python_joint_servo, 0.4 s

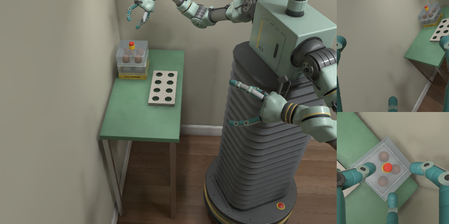R joints 24 52 28 92 98 -127 123, 477 -610 307, 57 0 -82, -4 -100 -3, 60, tips 0 -38 147, 33 18 147, -33 19 146. L joints -6 65 36 136 -79 63 -138, 366 248 483, 51 -83 -21, -86 -48 -17, 142, tips 0 82 147, 71 -41 147, -71 -41 147. Torso joints 481. Base. Camera 836 913 1217, -23 -67 -71, -94 34 -1
right.servo_j([0.412, 0.913, 0.480, 1.599, 1.714, -2.225, 2.144])
right.gripper.move(0.060)
right.move_thumb(0.000, -0.038, 0.147)
right.move_index(0.033, 0.018, 0.147)
right.move_middle(-0.033, 0.019, 0.146)
left.servo_j([-0.105, 1.128, 0.622, 2.378, -1.386, 1.096, -2.404])
left.gripper.move(0.142)
left.move_thumb(0.000, 0.082, 0.147)
left.move_index(0.071, -0.041, 0.147)
left.move_middle(-0.071, -0.041, 0.147)
torso.move(0.481)
base.move(0.000, 0.000, 0.000)

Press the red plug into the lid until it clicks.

finish()
